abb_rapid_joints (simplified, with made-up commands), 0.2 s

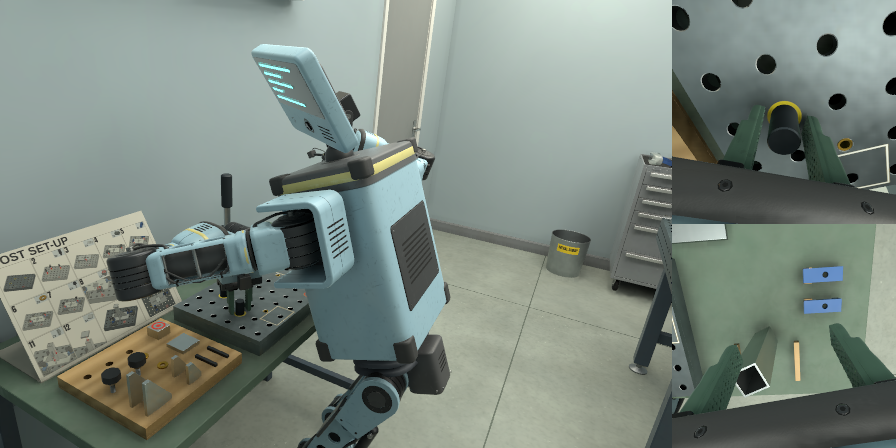R joints 114 94 -79 128 95 -94 27, 344 -437 210, 14 1 -99, 13 -99 1, 82. L joints 94 35 -96 133 70 -89 67, 301 112 34, 0 0 -100, -54 -84 0, 36. Torso joints 457. Base. Camera -402 1018 719, 40 -85 -35, -89 -45 6
T_ROB_R: MoveAbsJ [113.8,94.3,-78.9,128.1,94.7,-94.4,26.6], v10, fine, tool0;
T_ROB_R: g_MoveTo 81.6;
T_ROB_L: MoveAbsJ [94.1,35.0,-95.7,133.5,70.2,-88.7,67.1], v10, fine, tool0;
T_ROB_L: g_MoveTo 36.4;
Set_torso [456.7];
Set_base [0.0,0.0,0.0];

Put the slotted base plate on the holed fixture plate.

T_ROB_R: MoveAbsJ [113.1,92.9,-79.2,127.5,94.0,-94.0,27.6], v40, fine, tool0;
T_ROB_R: g_MoveTo 78.6;
T_ROB_L: MoveAbsJ [94.8,35.1,-94.9,134.0,71.5,-89.2,67.2], v40, fine, tool0;
Set_base [-0.1,-0.2,0.0];
